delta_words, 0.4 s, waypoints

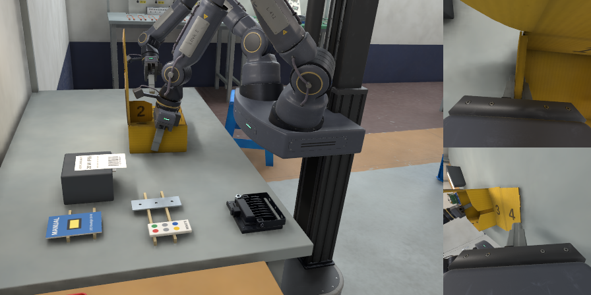R -241 467 1529, 15 68 -71, -14 73 67, 0. L -165 499 1092, -27 96 -5, -20 -1 98, 9. Base. Camera 523, 2 41 91, 100 -6 0

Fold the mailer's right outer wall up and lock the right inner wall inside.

R right 3 up 3 near 23 tipnear 15 tipright 3 L right 8 down 12 near 3 tipaway 16 tipleft 1 close 9 B500500500
